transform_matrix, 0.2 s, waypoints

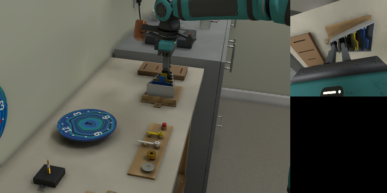R 627 6 80, 0 0 -100, -55 84 0, 18. Camera -171 854 568, 65 -61 -46, -67 -74 3
matrix: -0.836 -0.548 -0.001 0.627 -0.548 0.836 -0.002 0.006 0.002 -0.001 -1.000 0.080; gripper: 0.018

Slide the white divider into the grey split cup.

matrix: -0.836 -0.548 -0.001 0.627 -0.548 0.836 -0.002 0.006 0.002 -0.001 -1.000 0.090
